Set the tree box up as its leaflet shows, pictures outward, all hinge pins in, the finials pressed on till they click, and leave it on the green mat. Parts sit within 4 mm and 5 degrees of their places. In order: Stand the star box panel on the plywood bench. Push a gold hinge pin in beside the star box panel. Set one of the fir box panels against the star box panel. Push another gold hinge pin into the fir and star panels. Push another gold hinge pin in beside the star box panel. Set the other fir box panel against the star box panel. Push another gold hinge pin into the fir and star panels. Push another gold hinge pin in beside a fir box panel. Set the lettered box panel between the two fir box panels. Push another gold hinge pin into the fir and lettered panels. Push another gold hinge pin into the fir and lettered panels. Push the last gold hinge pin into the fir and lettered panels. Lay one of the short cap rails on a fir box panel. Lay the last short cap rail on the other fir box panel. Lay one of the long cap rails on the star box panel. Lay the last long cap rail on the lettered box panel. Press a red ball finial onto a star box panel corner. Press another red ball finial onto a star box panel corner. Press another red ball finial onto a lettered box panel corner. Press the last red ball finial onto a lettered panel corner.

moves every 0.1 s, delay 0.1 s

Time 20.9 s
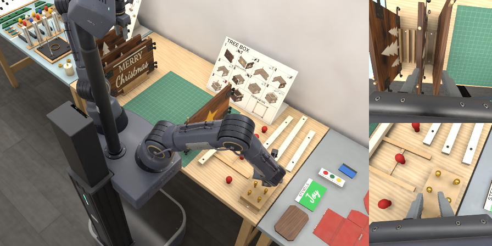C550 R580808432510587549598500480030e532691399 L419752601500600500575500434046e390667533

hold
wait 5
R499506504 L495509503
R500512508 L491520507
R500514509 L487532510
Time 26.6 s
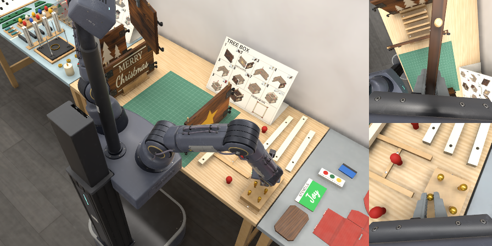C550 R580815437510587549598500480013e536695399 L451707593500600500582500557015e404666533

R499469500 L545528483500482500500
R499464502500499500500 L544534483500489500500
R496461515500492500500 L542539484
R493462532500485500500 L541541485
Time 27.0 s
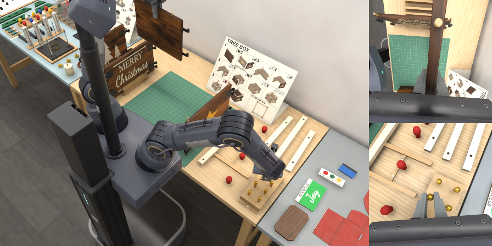C550 R580804437510587549598500480013e531688401 L468718586499600500567500574015e411667533

R490466548500478500500 L542543485
R488472557501473500500 L541542485
R487476560501471500500 L541542484
R487477559500471500500 L540541484500500499500
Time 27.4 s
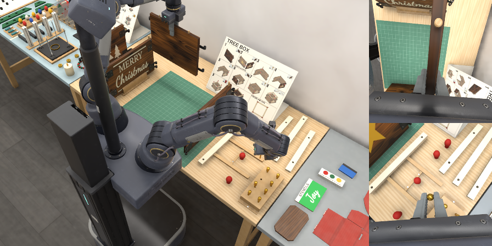C550 R576788459492587549599500516013e529682411 L489739579499600500566500575015e426671535

R487477559500471500500 L540541485
R487476559500471500500 L541541485
R487476559501471500500 L541542485
R488477558501471500500 L539541485
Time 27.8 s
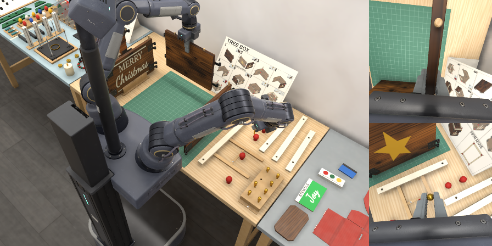C550 R572779484472587541583500556013e536686422 L507758572500600500566500575015e442679536

R488477557500472500500 L535537487
R488476559500472500500 L532535488
R488476559500471500500 L522531492
R488477557500471500500 L512526495
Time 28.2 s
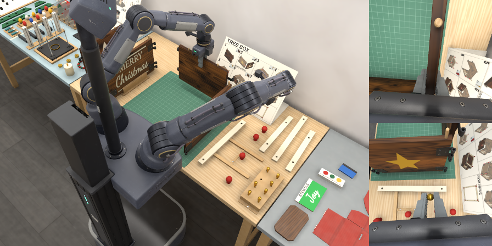C550 R569770506459587529558500582013e542691435 L520773567500600500566500575015e453688536

R487480552501474500500 L503520499500500500500
R486484545501479500500 L499516499
R482493534500485500500 L498509499
R479502523500492499500
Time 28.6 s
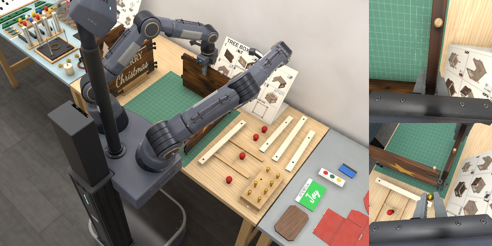C550 R564762529451586511522500598013e545703460 L524784566500600500566500575015e458693536

R478506513
R481507507501499500500
R488505504
hold
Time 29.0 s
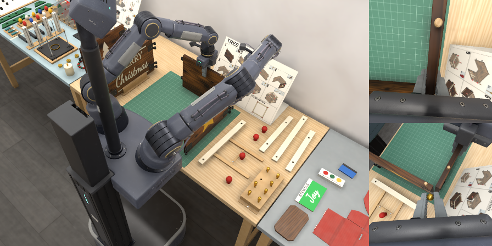C550 R556765536451587507514500599013e543704465 L524785566500600500566500575015e458693537

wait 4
L498497500
hold
hold
hold
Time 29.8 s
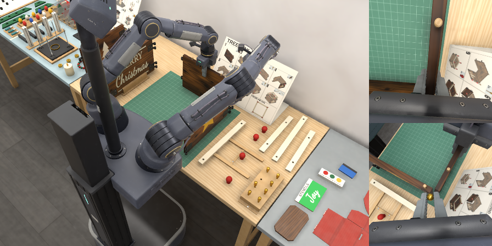C550 R555765536450587507514500599013e543704465 L524785566500600500566500575015e458693537

L498499499
L497500499
L495499497
L494498495
L493497493
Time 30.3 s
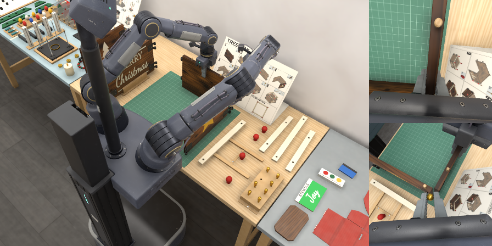C550 R555765536450587507514500599013e543704465 L523786566500600500566500575015e458693537

L493497493
L494497493
L495498495
L497498497
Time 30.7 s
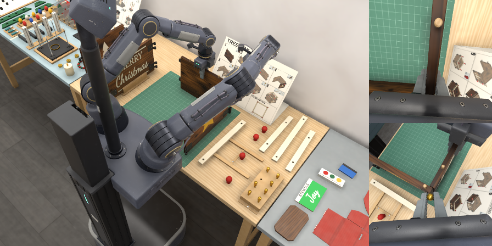C550 R555765536450587507514500599013e543704465 L521786563500600500566500575015e456690535

L498497499
hold
hold
L499498500500500499500
hold
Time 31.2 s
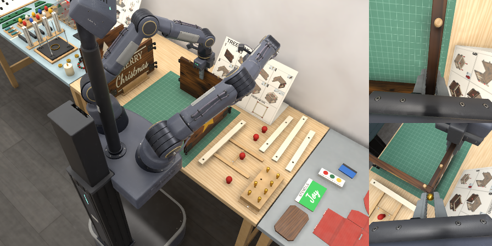C550 R555765536450587507514500599013e543704465 L520786562500600500566500575015e456690535

hold
hold
R498502499499502502500 L499498500
R498505499499503504500
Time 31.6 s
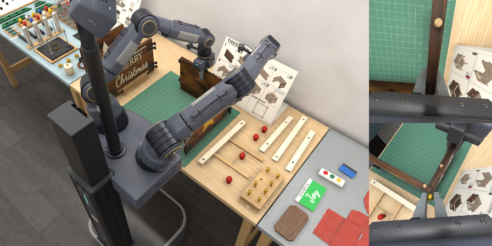C550 R555765536450586507515500599013e543704465 L521786562501600500566500575015e456690535

R499506499499502504500
R499505500499501502500
R498505500
R498505500
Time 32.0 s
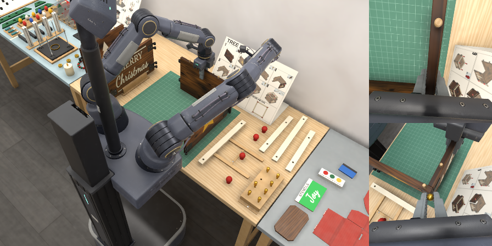C550 R555768536446584507517502598013e544707466 L521786563501600500566500575015e456690535

hold
hold
hold
R498503499
R498507499
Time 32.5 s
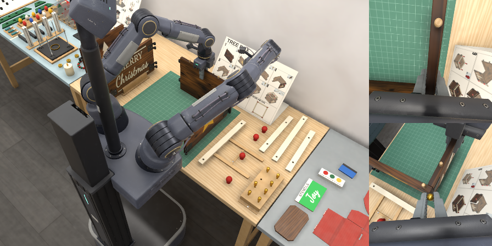C550 R555769536447584508518502598013e545707466 L521786562501600500566500575015e456690535

R499510499
R499512499
R498513499
R498512499
